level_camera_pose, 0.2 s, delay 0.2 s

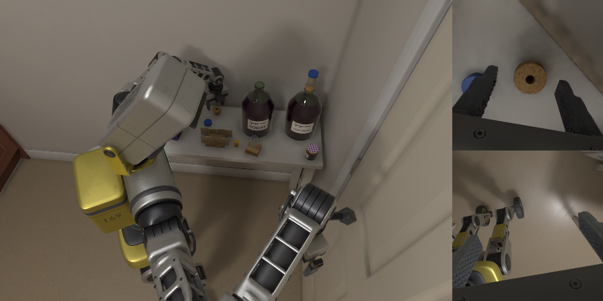R 140 709 241, 0 100 0, 37 0 -93, 110. L -78 1159 1110, -5 99 10, 90 0 43, 66. Camera 1221, -2 81 58, 100 2 0
R535677310500600500537500407110 L481790527495599510590500543066

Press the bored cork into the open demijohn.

L482795527500600500594500535066
